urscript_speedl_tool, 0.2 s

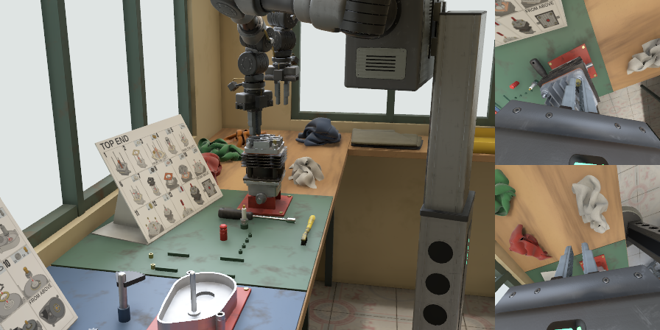R 116 351 1997, 0 100 0, 93 0 -36, 18. L 18 399 1744, 1 100 -1, 79 0 61, 9. Base. Camera 1435, 0 28 96, 100 1 0

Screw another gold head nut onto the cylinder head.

speedl(in_tool([0.000, 0.000, 0.000, 0.00, 0.00, 0.00]), a=5) # right
rq_move(214) # right
speedl(in_tool([0.000, 0.000, 0.000, 0.04, 0.02, 1.28]), a=5) # left
rq_move(240) # left
set_base([0.000, 0.000, 0.00])
